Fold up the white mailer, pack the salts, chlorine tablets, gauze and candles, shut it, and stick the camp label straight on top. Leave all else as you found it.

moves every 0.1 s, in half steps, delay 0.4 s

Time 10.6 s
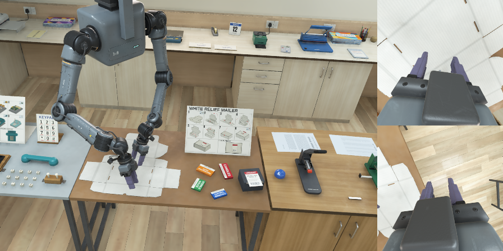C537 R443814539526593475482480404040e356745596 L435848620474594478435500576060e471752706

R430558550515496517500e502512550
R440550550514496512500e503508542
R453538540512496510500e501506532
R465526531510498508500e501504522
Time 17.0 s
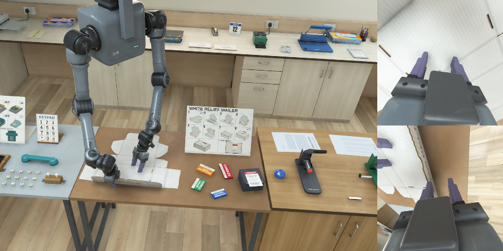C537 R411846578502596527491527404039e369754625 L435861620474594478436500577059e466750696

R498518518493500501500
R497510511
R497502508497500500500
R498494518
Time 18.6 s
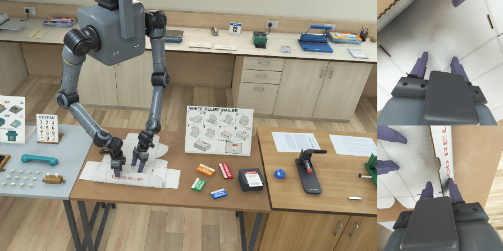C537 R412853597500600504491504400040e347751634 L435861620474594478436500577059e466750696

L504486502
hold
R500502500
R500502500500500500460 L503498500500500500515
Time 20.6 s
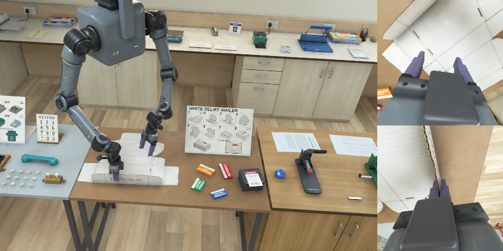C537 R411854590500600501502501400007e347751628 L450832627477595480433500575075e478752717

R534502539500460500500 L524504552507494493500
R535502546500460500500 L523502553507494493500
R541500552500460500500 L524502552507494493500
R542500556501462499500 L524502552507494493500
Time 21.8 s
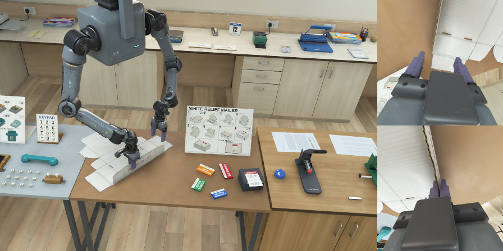C537 R431854615499600500575500434007e356752618 L465833661494600493423500564075e484748744

hold
hold
R501502501
hold
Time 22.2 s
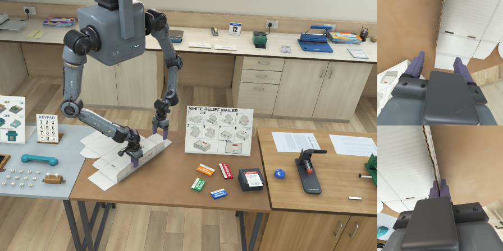C537 R433854618500600500578500437007e357752618 L467834665495600494422500563075e484747747

hold
R500508503 L531514465
R500512503 L560528430
L573534414
R500512503 L564542425
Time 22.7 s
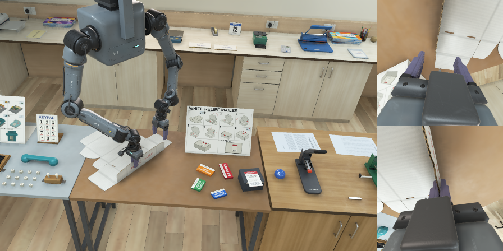C537 R433854618499600500578500438007e358752618 L467834665495600494422500563075e484747746

L545558446
L525570477
L498556518
L477530549
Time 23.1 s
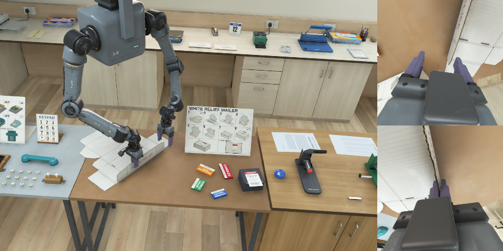C537 R434854618499600500578500438007e358752618 L475838655495600494422500563075e487749733

L459514561
L450504552
L441500531
L433500508
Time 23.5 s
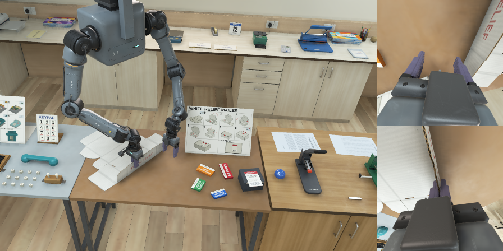C537 R434854618499600500578501438007e358752618 L483852646495600494422500563075e488749723

L433500484
L437498466
L443498455
L452498452
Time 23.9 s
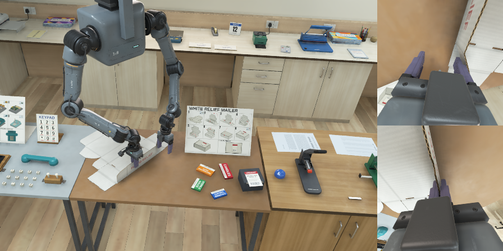C537 R434854618500600500578500438007e358752618 L473854656495600494422500563074e486750732

L474498470500500500500
hold
L501500501
hold
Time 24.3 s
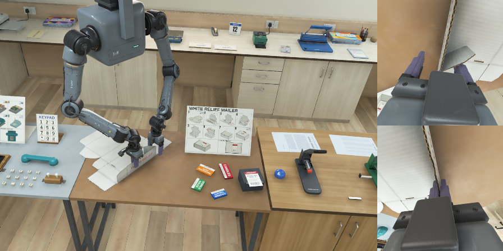C537 R434854618500600500578501438007e358752618 L461854651495600494422500563075e480752727

R498512504499500499540 L501500501500500500460
R498512504499500499540 L501500501500500500460
R498512504500500500540 L501500501500500500460
R498512504500500500540
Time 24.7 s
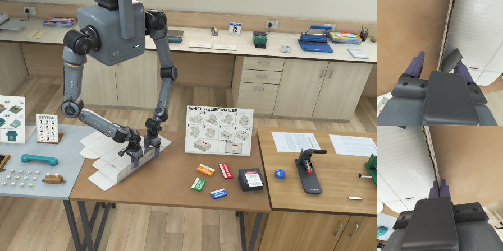C537 R434854618500600500578501438007e358752618 L456853646495600494422500563075e478753723

R498512504500500500540 L501500501500500500460
R498512504500500500540 L500500503500500500460
R498512504500500500540 L501500504500500500462
R501506501499500499540
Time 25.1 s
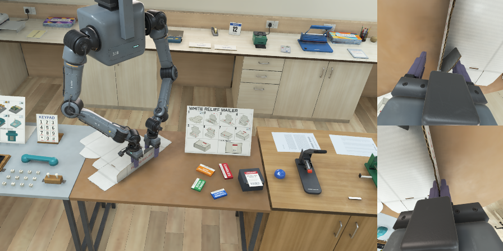C537 R434854618500600500578500438007e358752618 L456853646495600494422500563060e478753723

R500500497499500499540
R499500499500500500529
R500500500
hold
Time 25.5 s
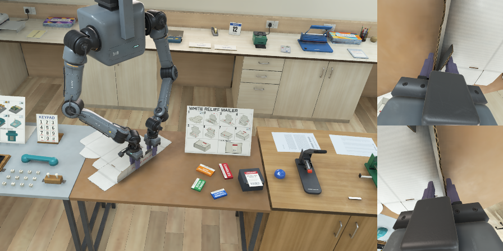C537 R434856619500600500578501438038e358752618 L456853646495600494422500563026e478753723

hold
hold
hold
hold
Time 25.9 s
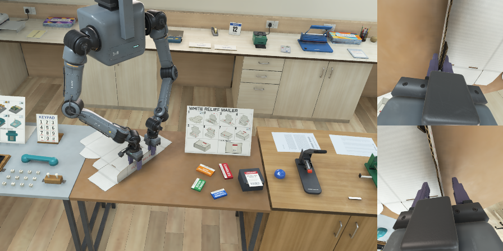C537 R434856618500600500578500438065e358752617 L456853646495600494422500563013e478753723

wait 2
R499492499
R495454486501500499500
R491418467503500497500
R492424433504502496500
R501450408507502496500
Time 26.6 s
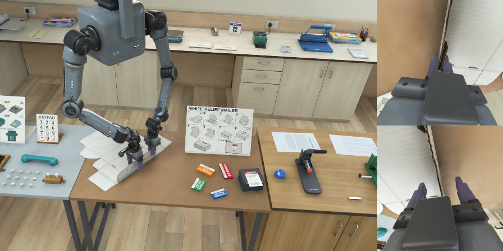C537 R434855618500600500578500438075e358752617 L456853646495600494422500563013e478753723

R516482394507500496500e538508500 L501504499
R526510393e556506472 L501508499
R524544414501500499500
R510566438
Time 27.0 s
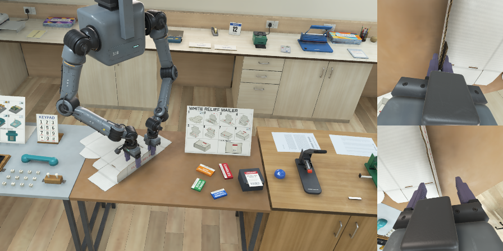C537 R432841608503600503578500437075e352751620 L456853646495600494422500563013e478753723

R475560474
R446540504
R431520526 L500508500500498497500
R438506536
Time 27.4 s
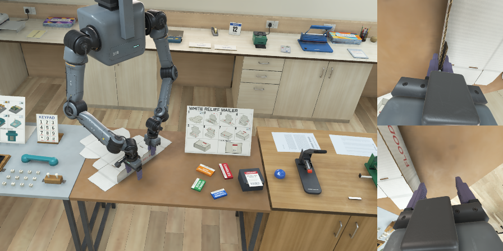C537 R437846587504600506578500438075e362752614 L456854646494600494423499563013e478753723

R455502548
R474502563
R499500572
R519500570
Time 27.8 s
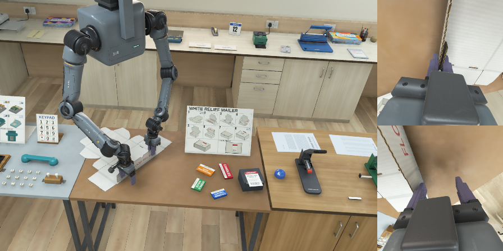C537 R426853589505600505578500437074e357751612 L456854646495600494423500563013e478753723

R534500565
R538498558
R525498535
R510500510
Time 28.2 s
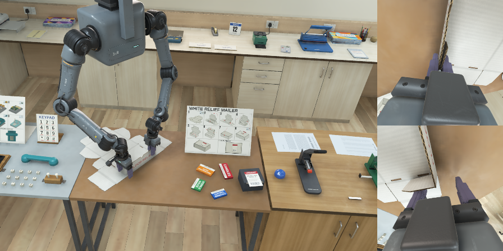C537 R423854603504600505578500437074e349750617 L456854646495600494423500564013e478753723

hold
hold
hold
hold
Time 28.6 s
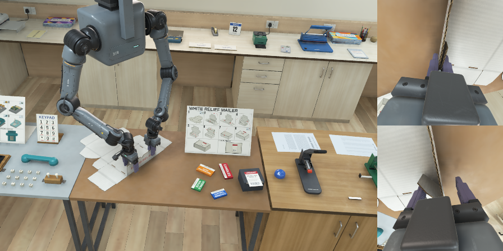C537 R429854613504600505578500438075e352751621 L456854646495600494423499564013e478753722

R500498497
hold
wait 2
R500500497500500500460
R500500497500500500460
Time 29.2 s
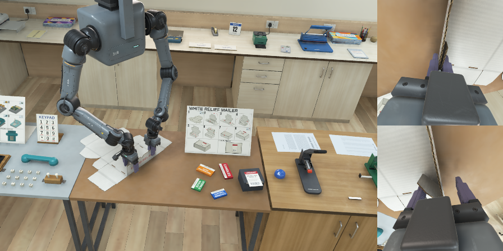C537 R429854613504600505578500438075e352751621 L456854646495600494423499563013e478753722

R500500500500500500460
R500500500
hold
R499500499500500500460
R500500497500500500460
R500500497500500500462
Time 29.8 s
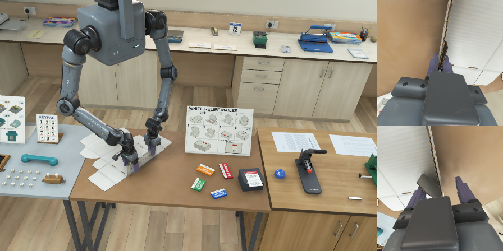C537 R429853612504600505578500438075e352751621 L456854646495600494423499563013e478753722

hold
hold
hold
hold
